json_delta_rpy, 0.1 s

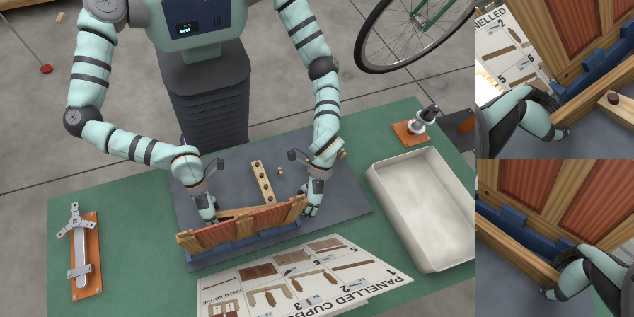R 580 -102 44, 4 25 -97, 99 -17 0, 34, tips 12 16 104, 18 63 105, 4 63 105. L 622 144 44, -4 -26 -97, -99 16 0, 34, tips 13 -16 105, 18 -63 105, 4 -63 105. Base. Camera 814 -98 832, -44 12 -89, 29 96 -2

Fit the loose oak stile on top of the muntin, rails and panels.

{"right": {"position": {"x": -0.1, "y": 0.0, "z": -0.8}, "grip": 0.43}, "left": {"position": {"x": -0.1, "y": -0.2, "z": -1.1}}}
